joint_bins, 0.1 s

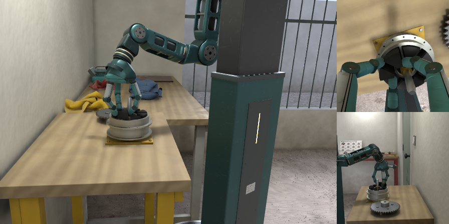R joints -79 -4 113 18 -74 155, 110 330 102, -2 -2 -100, 25 -97 1, 39, tips 0 -27 152, 24 14 152, -24 14 152. Torso joints 811. Base. Camera -690 750 346, 77 -58 -27, -60 -80 3

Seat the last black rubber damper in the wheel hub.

128 128 127 128 129 128 41 128 128 128 128 128 128 128 128 128 128 128 128 128
